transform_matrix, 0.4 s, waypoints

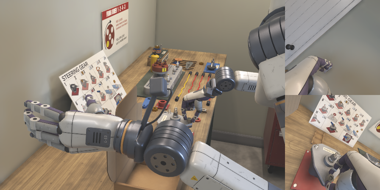R 427 -259 111, 7 2 -100, 100 -4 7, 8, tips 16 30 124, 17 63 126, 6 44 63, -10 42 56, -22 42 51. L 399 467 458, 91 -40 3, -40 -91 -9, 96, tips 15 12 123, 21 -106 124, 4 -106 125, -13 -107 122, -28 -104 102. Base. Camera -19 886 725, 46 -79 -39, -86 -51 2
right matrix: 0.042 0.997 0.072 0.427 0.999 -0.043 0.015 -0.259 0.018 0.071 -0.997 0.111; gripper: 0.008; thumb: 0.016 0.030 0.124; index: 0.017 0.063 0.126; middle: 0.006 0.044 0.063; ring: -0.010 0.042 0.056; little: -0.022 0.042 0.051
left matrix: -0.063 -0.399 0.915 0.399 -0.070 -0.912 -0.403 0.467 0.996 -0.089 0.030 0.458; gripper: 0.096; thumb: 0.015 0.012 0.123; index: 0.021 -0.106 0.124; middle: 0.004 -0.106 0.125; ring: -0.013 -0.107 0.122; little: -0.028 -0.104 0.102
base: 0.000 0.000 0.000

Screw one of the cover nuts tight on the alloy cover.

right matrix: -0.674 0.735 0.071 0.427 0.738 0.675 0.019 -0.258 -0.034 0.066 -0.997 0.111; gripper: 0.015; thumb: 0.015 0.026 0.124; index: 0.015 0.068 0.125; middle: 0.006 0.044 0.071; ring: -0.010 0.041 0.062; little: -0.021 0.039 0.056
left matrix: -0.062 -0.399 0.915 0.400 -0.070 -0.912 -0.403 0.467 0.996 -0.089 0.029 0.458
